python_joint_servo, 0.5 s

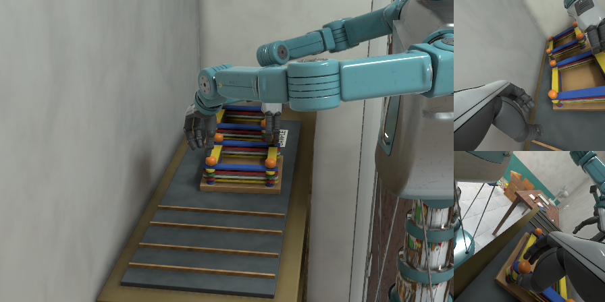R joints 58 47 -67 106 88 -62 -40, 410 -127 94, 0 0 -100, 3 100 0, 32, tips 15 23 124, 24 70 125, 6 70 125. L joints 96 34 -105 84 95 -40 -2, 564 109 159, -1 0 -100, -64 77 0, 36, tips 15 -21 124, 24 -72 126, 6 -72 125. Torso joints 389. Base. Camera 317 1619 834, 11 -91 -41, -99 -12 -1
right.servo_j([1.020, 0.815, -1.177, 1.848, 1.544, -1.080, -0.694])
right.gripper.move(0.032)
right.move_thumb(0.015, 0.023, 0.124)
right.move_index(0.024, 0.070, 0.125)
right.move_middle(0.006, 0.070, 0.125)
left.servo_j([1.681, 0.591, -1.831, 1.458, 1.665, -0.696, -0.037])
left.gripper.move(0.036)
left.move_thumb(0.015, -0.021, 0.124)
left.move_index(0.024, -0.072, 0.126)
left.move_middle(0.006, -0.072, 0.125)
torso.move(0.389)
base.move(0.000, 0.000, 0.000)

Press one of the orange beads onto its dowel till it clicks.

right.servo_j([1.038, 0.820, -1.166, 1.865, 1.555, -1.099, -0.675])
right.gripper.move(0.036)
right.move_thumb(0.015, 0.021, 0.124)
right.move_index(0.024, 0.072, 0.125)
right.move_middle(0.006, 0.072, 0.125)
left.servo_j([1.702, 0.630, -1.811, 1.476, 1.692, -0.731, -0.068])
left.move_index(0.024, -0.072, 0.125)
